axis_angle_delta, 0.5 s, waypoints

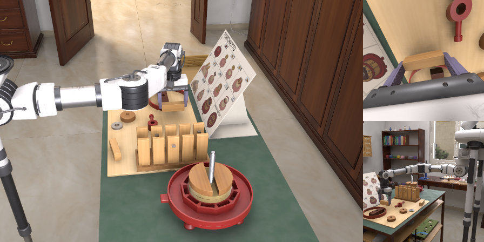R 726 393 62, 1 0 -100, -99 -10 -1, 89. Base. Camera 679 -900 858, 5 83 -56, 100 -5 2

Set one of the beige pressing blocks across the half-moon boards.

position: 0.8 -4.1 10.8; rotation: -0.33 0.94 -0.01 0.1; gripper: 7.9
